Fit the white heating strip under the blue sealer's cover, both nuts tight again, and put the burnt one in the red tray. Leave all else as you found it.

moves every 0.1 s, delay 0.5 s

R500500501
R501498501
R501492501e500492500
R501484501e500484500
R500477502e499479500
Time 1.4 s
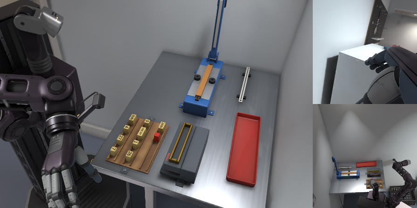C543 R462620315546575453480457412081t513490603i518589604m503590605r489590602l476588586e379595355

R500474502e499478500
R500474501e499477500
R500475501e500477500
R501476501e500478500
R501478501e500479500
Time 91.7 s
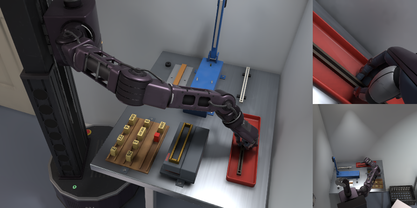C543 R565691401500600500596500471011t514527604i520550606m505550606r492534548l482534544e478628399

R499496501i500502500
R500493501m500501500r500500501l500500501
R499490501t500499500r500498502l500499502
R499486501m500501500r500499505l500499504
R499483501r500500504
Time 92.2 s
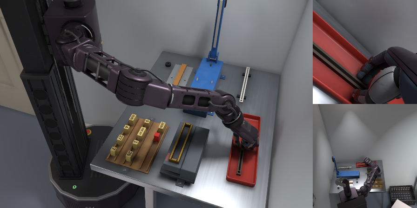C543 R565691401500600500596500471018t513524604i520554605m505554605r492534548l482534544e478628399

R499474501r500500503e498488499
R499462501r500500502l500500501e496483499
R500456508499500497500t500499500m500501500l500500501e493481498
R501458521497500491500r500500502l500500501e492481497
R503468535496501487500l501500501e494484499
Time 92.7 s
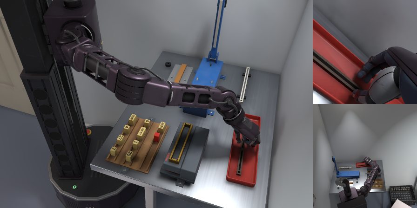C543 R565686401500600500596500471019t512523604i520556605m505555605r492533551l482533547e477627399

R505482546497501486500r500501501l501500502e501489504
R508493551499500490500
R510499553502500497500l500500501
R511502553504501502500
R511502552505501503500
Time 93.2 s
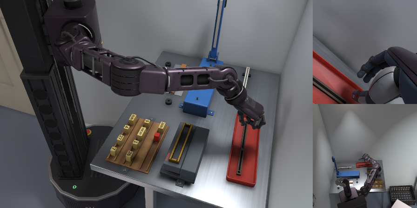C543 R566666408511599497595489470021t512522604i520556605m506556605r492533555l482533549e474617398

R511501552505500503500e523497531
R510501552505500504500e523497534
R510501552505500504500e521501534
R510502552505500504500e520503536
R511502551505500503500e519503539
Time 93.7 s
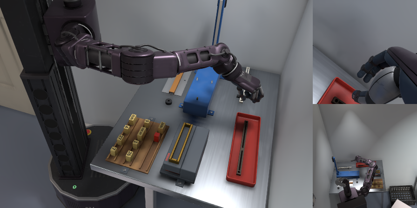C543 R571665435517599500594484469021t512522604i520556605m506556605r492534555l482533550e483615409

R511501552505500503500
R510506549505501503500
R508515544504501503500
R506520531503500502500
R503520516
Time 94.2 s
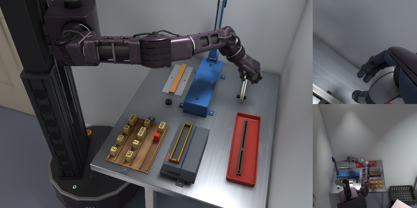C543 R576667459510599508594493468021t512522604i520556605m506556605r492534555l482533550e492615423

R500514505
hold
hold
hold
R503507502494499502500
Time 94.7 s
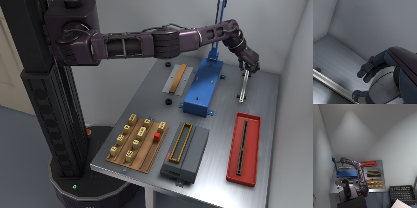C543 R581674481505599515594500467021t512522604i520556605m506556605r492534555l482533550e500622444

R507515503490499504500
R505520504492499503500
R501520502
R499519500
R499517500
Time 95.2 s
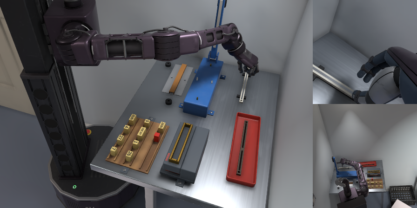C543 R581677480504599512595500467021t512522604i520556605m506556605r492534555l482533550e500624446

R499513501
R499509501t500505500i500494500m500495500
R499505501
R499504501i500494500m500495500
Rt500504500i499495500m500494500
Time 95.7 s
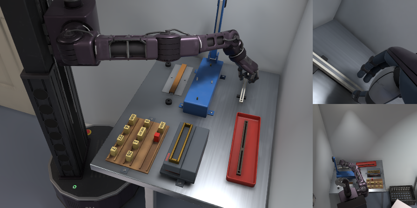C543 R583686481501600505595501468021t512522604i520556605m506556605r492534555l482533550e501630452

Rt500504500i499499500
Rt501503499i499497499m500499499
Rt501508498i499495498m499498498r500500499l500500498
Rt501512496i499493497m499495497r500500497
Rl501500498
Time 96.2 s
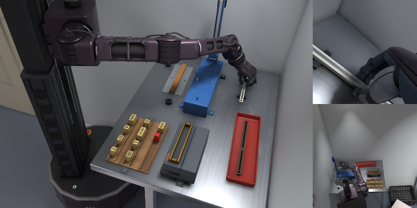C543 R583690481501600505595500468011t512527605i520550606m506551606r492534555l482533550e501633453

Rt501512496i499492498m500494498l501500498
R499497500i499493498r500500498
R499495500r500500498l500500498
R499491501
R499488501t502512496r499500498l500500498e500491501
R499485501e499487500
R499480501r500500498l500501498e499486499
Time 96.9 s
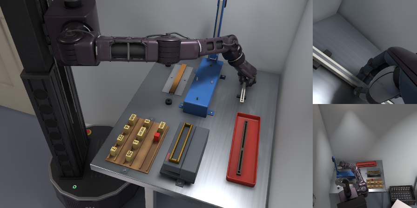C543 R583690481501600505595500468009t512528604i520549606m505550605r492534552l483533548e501633453

R498469500e499482497
R497459497e499479494
R492458486498500500500r500501499l500501499
R485466474497500501500
R476479464497500501500
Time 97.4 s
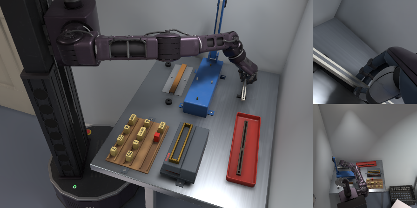C543 R583685481501600505595500468008t512528604i520549606m505550605r491534550l482533545e501628452

R469491463498500501500
R460498475498500501500r499501499l500501499
R453500490e481482464
R449501504499501501500
R447501510
